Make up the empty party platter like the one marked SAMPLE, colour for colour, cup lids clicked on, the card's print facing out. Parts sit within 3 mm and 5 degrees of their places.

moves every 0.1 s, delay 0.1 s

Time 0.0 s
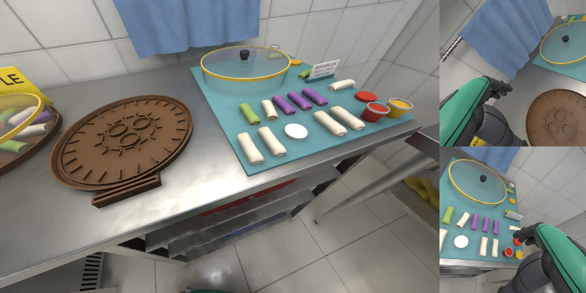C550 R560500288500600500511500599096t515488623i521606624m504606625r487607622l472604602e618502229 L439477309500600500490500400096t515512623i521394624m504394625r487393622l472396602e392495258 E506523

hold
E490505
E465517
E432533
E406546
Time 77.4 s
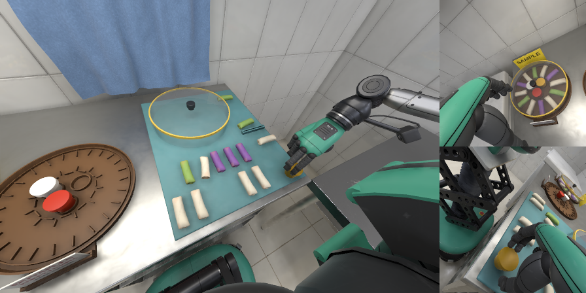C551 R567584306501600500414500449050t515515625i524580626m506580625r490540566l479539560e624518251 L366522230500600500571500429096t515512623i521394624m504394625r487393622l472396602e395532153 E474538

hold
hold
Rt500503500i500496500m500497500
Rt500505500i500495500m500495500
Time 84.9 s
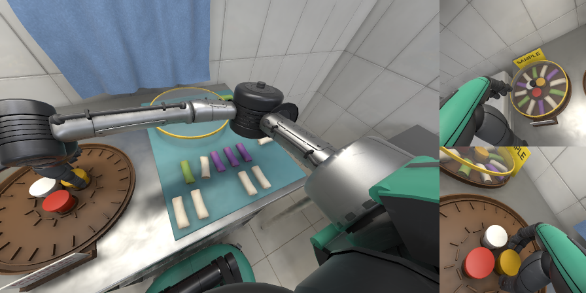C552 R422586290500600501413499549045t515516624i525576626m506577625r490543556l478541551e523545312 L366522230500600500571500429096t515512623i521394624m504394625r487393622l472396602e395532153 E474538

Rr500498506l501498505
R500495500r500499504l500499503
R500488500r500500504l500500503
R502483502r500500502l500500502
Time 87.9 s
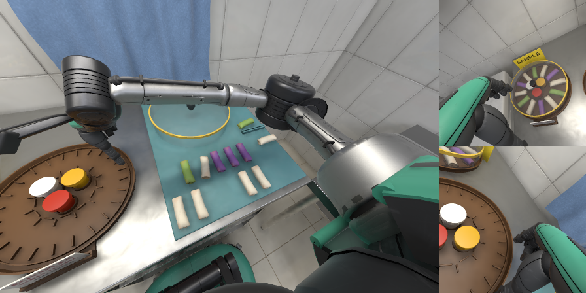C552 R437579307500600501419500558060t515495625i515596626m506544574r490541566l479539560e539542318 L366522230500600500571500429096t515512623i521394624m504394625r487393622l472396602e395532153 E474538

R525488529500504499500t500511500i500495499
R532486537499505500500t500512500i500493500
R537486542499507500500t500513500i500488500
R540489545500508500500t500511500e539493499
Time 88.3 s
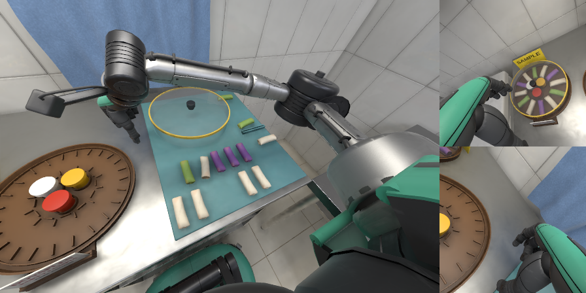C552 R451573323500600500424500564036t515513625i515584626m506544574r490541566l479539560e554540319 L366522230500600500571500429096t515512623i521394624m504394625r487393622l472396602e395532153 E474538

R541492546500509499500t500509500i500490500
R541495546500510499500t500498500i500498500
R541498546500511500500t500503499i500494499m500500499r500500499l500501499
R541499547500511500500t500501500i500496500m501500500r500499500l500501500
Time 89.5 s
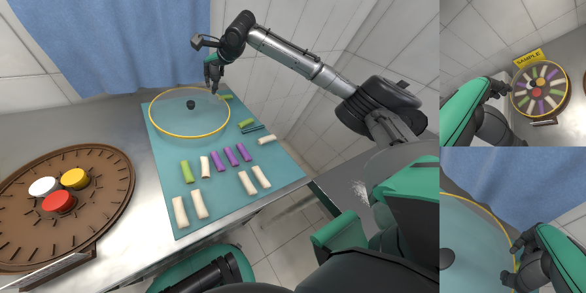C552 R502573381501600499457501590019t515523624i515571625m506544574r490540566l479539560e583537313 L366521230500600500571500429096t515512623i521394624m504394625r487393622l472396602e395532153 E474538

R531519535501506500500
R522518527501504500500
R515515518
R508509510501501500500
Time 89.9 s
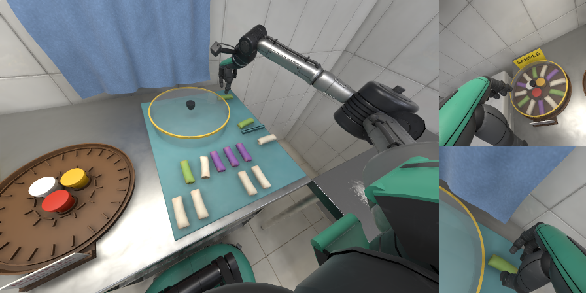C552 R514580395501600499464501593020t515522624i515571625m507544574r490540566l479539560e584539312 L366521230500600500571500429096t515512623i521394624m504394625r487393622l472396602e395532153 E474538

hold
hold
hold
hold
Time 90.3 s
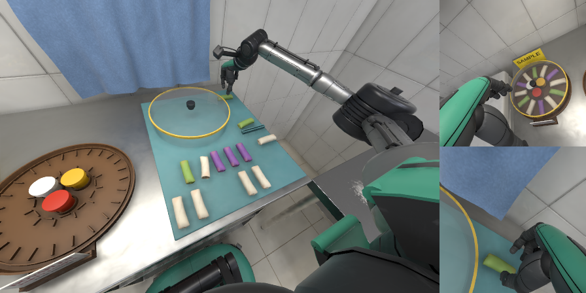C552 R516582396501600500465500594020t515522624i515571625m507544574r490540566l479539560e584540312 L366522230500600500571500429096t515512623i521394624m504394625r487393622l472396602e395532153 E474538

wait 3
R500505499e500498500
R500511499500501500500e501500499
R500515499e501503499
R500517499
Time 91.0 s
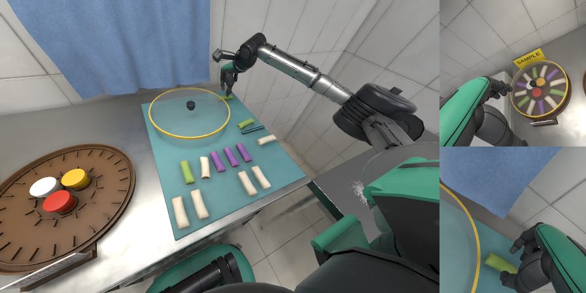C551 R516585396501600500465500594020t515522624i515571625m507544574r490540566l479539560e584540312 L366522230500600500571500429096t515512623i521394624m504394625r487393622l472396602e395532153 E474538

R500513500500501500500
R500509500t500503500i500499500
R500506500t500505500i500496500
R500504500t500505500
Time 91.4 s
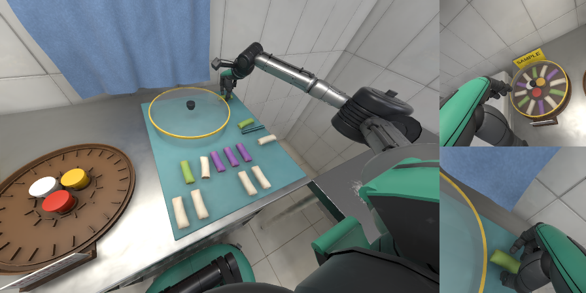C552 R516591396501600500466500594018t515524624i515570625m507544574r490540566l479539560e584542312 L366522230500600500571500429096t515512623i521394624m504394625r487393622l472396602e395532153 E474538

Rt500504500i500496500
R500501499t500504500i500496500
Rt500504500i500496500
Rt500504500i500495500
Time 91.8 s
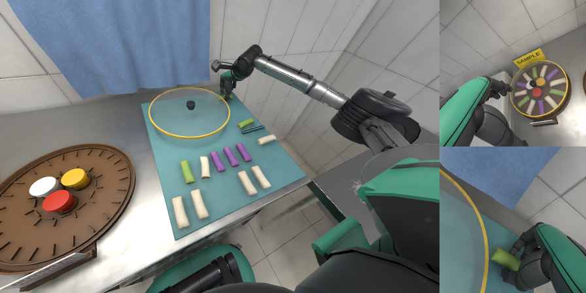C551 R516591396501600500466500594012t515528624i515567625m507543574r490540566l479539560e584542312 L366522230500600500571500429096t515512623i521394624m504394625r487393622l472396602e395532153 E474538

Rt500503499i500496499
Rt500508497i501491497m500500498r500500498l500501498
Rt501513496i502486496m500500497r500500497l500500497
Rt501513496i502487496m500500497
R501501500t501513496i502487496m500500497r500500497l501500497
Rm500500497r500500497
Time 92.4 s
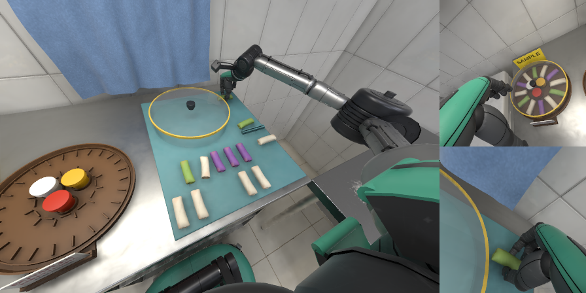C551 R516591396501600500466500594009t515530624i515565625m507544571r490540563l479539557e584542312 L366522230500600500571500429096t515512623i521394624m504394625r487393622l472396602e395532153 E474538

Rt501513496m500500497l501501498
Rm500500497r500500497l500500498
R500499500
R500491499m500500497r500501497l500500498
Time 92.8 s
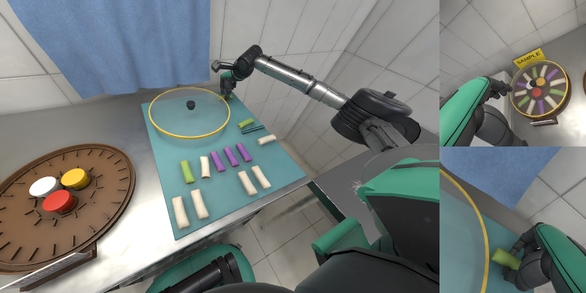C551 R516591396501600500466500594009t515530624i515565625m507544567r491540560l479539554e584542312 L366522230500600500571500429096t515512623i521394624m504394625r487393622l472396602e395532153 E474538

R499480498500499500500
R494468490500496500500m500500497r499501498
R488463480500492500500m500501498r499501498l500501499
R481461469500486500500
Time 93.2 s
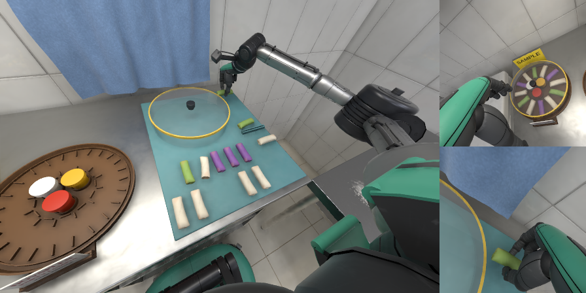C552 R514582393501600500462500593009t515530624i515565625m507544564r490541557l479540552e584540312 L366522230500600500571500429096t515512623i521394624m504394625r487393622l472396602e395532153 E474538

R476463461500480499500
R474469457500476499500r500502499l500501499e505490498
R474477458499474500500e503493499
R475484460499474500500e501496500
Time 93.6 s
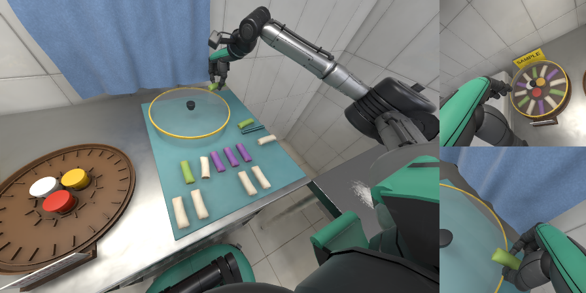C551 R503568377502600501437500577009t515530624i515565625m507545563r490543556l478541551e587537311 L366522230500600500571500429096t515512623i521394624m504394625r487393622l472396602e395532153 E474538

R476491462499473500500e499499501
R477494464499473501500
R478496466499473501500
R479498467499473500500
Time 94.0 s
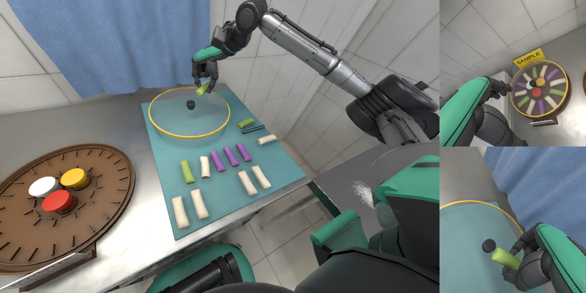C552 R493563361501600501412500547009t515530624i515565625m507545563r490543556l478541551e587535311 L366522230500600500571500429096t515512623i521394624m504394625r487393622l472396602e395532153 E474538

R480500468499474500500
R480500468499474500500
R481501469500474500500
R481501470500474501500
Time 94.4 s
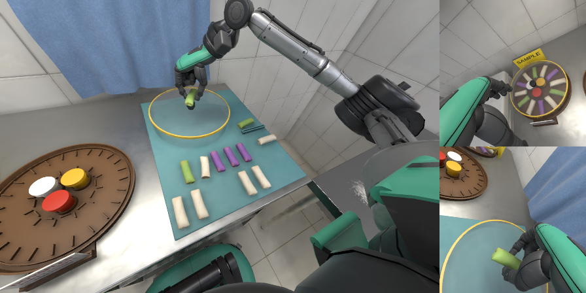C552 R484563347501600501400501510009t515530624i515565625m507545563r490543556l478541551e583537313 L366522230500600500571500429096t515512623i521394624m504394625r487393622l472396602e395532153 E474538

R481502470499474501500e482502507
R481503470499474500500
R481504470500474500500
R481505469500474500500
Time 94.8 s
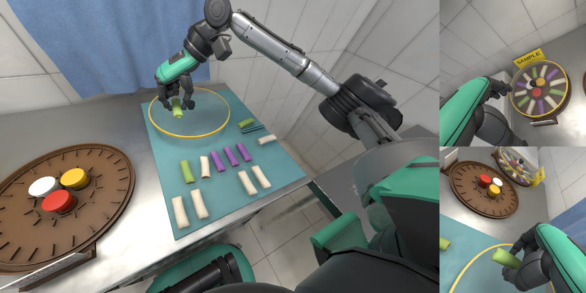C552 R476564334500600501404501471009t515530624i515565625m507545563r490543556l478541551e575538316 L366521230500600500571500429096t515512623i521394624m504394625r487393622l472396602e395532153 E474538

R481506469500474500500
R480507469499474500500
R480507468499474500500
R479508467500474500500e467503502
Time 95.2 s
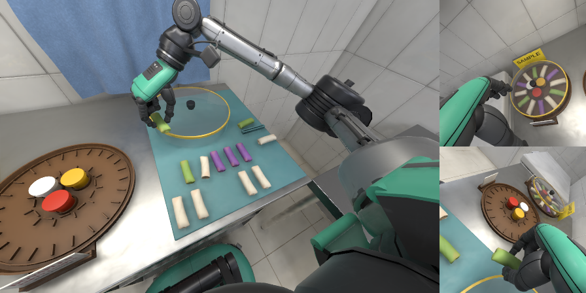C552 R467567320500600501423500436009t515530624i515565625m507545563r490543556l478541551e563541318 L366521230500600500571500429096t515512623i521394624m504394625r487393622l472396602e395532153 E474538

R478510466500474500500e465502501
R477512464500474500500e463504499
R477516462500474500500e461507496
R475518461500475500500e459507493
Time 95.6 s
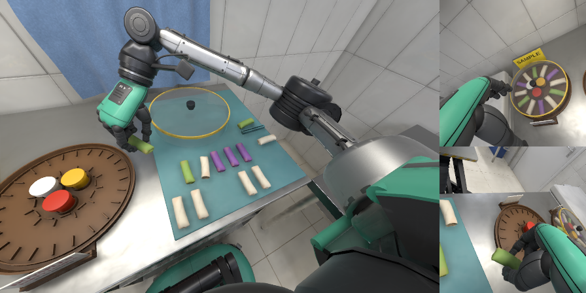C552 R458573305500600501453501412009t515530624i515565625m507545563r490543556l478541551e548543319 L366522230500600500571500429096t515512623i521394624m504394625r487393622l472396602e395532153 E474538

R474520460500477500500e458507491
R476520462500480500500
R480517468500485501500
R486513476500490501500
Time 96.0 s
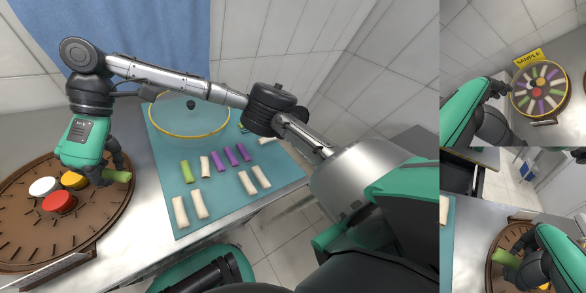C552 R447581289500600501484501401009t515530624i515565625m507545563r490543556l478541551e531546315 L366522230500600500571500429096t515512623i521394624m504394625r487393622l472396602e395532153 E474538

R491510484500494500500
R495505492500497500500
hold
hold
